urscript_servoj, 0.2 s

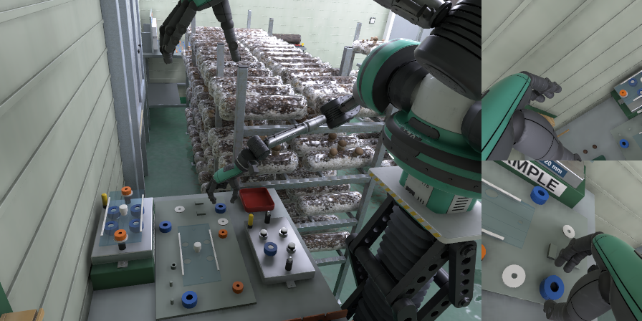R joints -8 52 -15 105 22 -50 44, 424 -356 65, 0 2 -100, 98 -21 0, 47, tips 15 16 124, 24 77 125, 6 78 125, -10 40 66, -22 39 60. L joints 120 5 -85 62 -98 91 -124, 533 -51 605, 0 0 -100, -100 0 0, 96, tips 15 12 123, 21 -106 124, 4 -106 125, -13 -107 122, -28 -104 102. Torso joints 448. Base. Camera 603 526 720, -22 -85 -48, -97 22 6
servoj([-0.1451, 0.9049, -0.2544, 1.8328, 0.3877, -0.8783, 0.7670]) # right
rq_move(131) # right
set_thumb([0.015, 0.016, 0.124]) # right
set_index([0.024, 0.077, 0.125]) # right
set_middle([0.006, 0.078, 0.125]) # right
set_ring([-0.010, 0.040, 0.066]) # right
set_little([-0.022, 0.039, 0.060]) # right
servoj([2.1030, 0.0945, -1.4837, 1.0741, -1.7078, 1.5847, -2.1685]) # left
rq_move(0) # left
set_thumb([0.015, 0.012, 0.123]) # left
set_index([0.021, -0.106, 0.124]) # left
set_middle([0.004, -0.106, 0.125]) # left
set_ring([-0.013, -0.107, 0.122]) # left
set_little([-0.028, -0.104, 0.102]) # left
set_torso([0.448])
set_base([0.000, 0.000, 0.0000])

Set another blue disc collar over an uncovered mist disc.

servoj([-0.1152, 0.8588, -0.2650, 1.7562, 0.3436, -0.8702, 0.7837]) # right
rq_move(132) # right
set_thumb([0.014, 0.015, 0.124]) # right
set_little([-0.021, 0.039, 0.060]) # right
set_base([0.000, 0.000, 0.0001])
